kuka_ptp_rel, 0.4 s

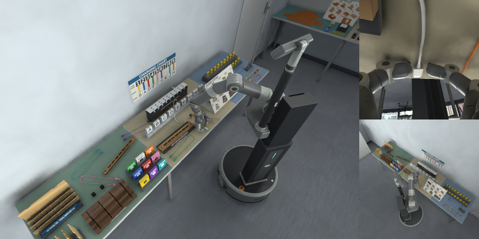R joints -78 58 -15 89 0 70 81, 226 465 7, -22 -33 -92, 70 -71 9, 20, tips 0 -23 157, 30 122 159, 0 21 160, -30 122 160. Torso joints 797. Base. Camera -812 938 1442, 63 -15 -76, -23 -97 0

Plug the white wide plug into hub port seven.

PTP_REL {A1 -0.09, A2 -0.13, A3 0.01, A4 0.29, A5 0.09, A6 -0.19, A7 0.08}
GRIP(8.2)
SET_thumb({thumb_x 0.0, thumb_y 2.4, thumb_z 0.4})
SET_middle({middle_x 0.0, middle_y -3.4, middle_z 1.0})
